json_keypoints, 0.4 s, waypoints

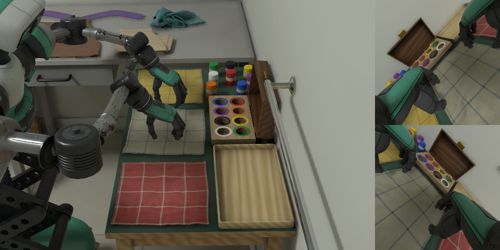R 528 52 55, 0 0 -100, 97 23 0, 46, tips 15 18 124, 21 77 125, 4 81 125, -12 81 122, -27 82 110. L 534 233 54, 0 -1 -100, -96 29 0, 46, tips 16 -18 124, 21 -77 125, 4 -81 125, -12 -81 122, -27 -82 109. Base. Camera 614 -1098 898, -1 82 -58, 100 0 -2
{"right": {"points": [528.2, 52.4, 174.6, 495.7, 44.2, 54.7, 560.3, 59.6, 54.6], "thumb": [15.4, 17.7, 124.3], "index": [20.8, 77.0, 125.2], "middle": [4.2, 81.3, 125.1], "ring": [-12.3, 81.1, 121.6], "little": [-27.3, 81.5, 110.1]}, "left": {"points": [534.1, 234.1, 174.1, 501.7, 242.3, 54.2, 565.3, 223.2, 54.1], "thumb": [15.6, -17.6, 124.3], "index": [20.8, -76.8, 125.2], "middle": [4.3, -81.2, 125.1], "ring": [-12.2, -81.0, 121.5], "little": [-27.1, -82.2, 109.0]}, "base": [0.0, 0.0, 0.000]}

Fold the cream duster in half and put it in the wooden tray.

{"right": {"points": [528.5, 53.3, 155.6, 494.3, 44.8, 35.7, 562.7, 61.1, 35.6], "thumb": [15.3, 14.0, 124.5], "index": [20.8, 79.4, 125.3], "middle": [4.2, 78.9, 125.3], "ring": [-12.3, 79.7, 121.6], "little": [-27.2, 81.5, 109.1]}, "left": {"points": [534.6, 234.4, 156.3, 501.1, 243.1, 36.2, 567.8, 223.1, 36.4], "thumb": [15.4, -14.0, 124.5], "index": [20.8, -79.2, 125.3], "middle": [4.3, -79.8, 125.3], "little": [-27.2, -82.0, 108.9]}, "base": [0.1, 0.2, 0.000]}
